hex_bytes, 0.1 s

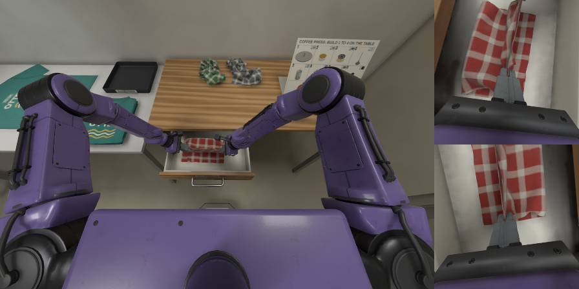R 32 716 342, -37 92 14, 0 -15 99, 3. L -159 713 348, 59 80 5, -1 7 -100, 3. Base. Head 0 62. Camera 1523, 0 88 47, 100 0 0

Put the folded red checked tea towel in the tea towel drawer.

8007F480F7ED7FD802FF47F980A8088107F8803FFF800800800800800
